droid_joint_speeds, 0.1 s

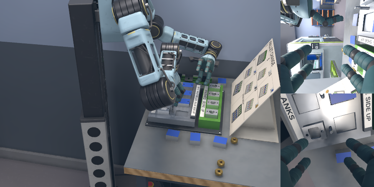R joints 18 38 -75 129 26 -95 108, 218 -89 83, 0 -1 -100, 88 -48 1, 60, tips 19 -38 131, 19 38 131, -19 38 131, -19 -38 131. L joints 16 2 -10 58 84 -103 -108, 368 4 132, -40 -91 -11, 3 11 -99, 49, tips 19 33 131, 19 -33 131, -19 -33 131, -19 33 131. Torso joints 938. Base. Camera 85 -1320 922, 1 84 -55, 100 -3 -3

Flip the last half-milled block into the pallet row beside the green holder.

[-0.01, -0.16, -0.20, -0.47, -0.12, 0.33, -0.21, 0.46, 0.000, 0.000, 0.000, 0.000, 0.000, 0.000, 0.000, 0.000, 0.000, 0.000, 0.000, 0.000, 0.01, 0.00, -0.01, -0.04, 0.00, 0.01, -0.04, 0.56, 0.000, 0.000, 0.000, 0.000, 0.000, 0.000, 0.000, 0.000, 0.000, 0.000, 0.000, 0.000, 0.009, 0.000, 0.000, 0.00]
